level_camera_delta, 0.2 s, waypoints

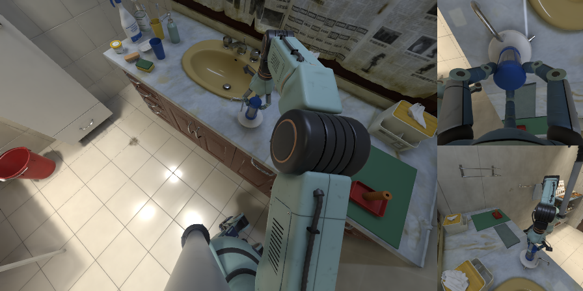R 166 530 432, -1 100 0, 98 1 20, 49, tips 0 -33 146, 28 16 146, -28 16 145. Camera 671, 0 92 38, 100 0 0

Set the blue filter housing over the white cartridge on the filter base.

R501501500499554500485t500519493i475487489m525485489
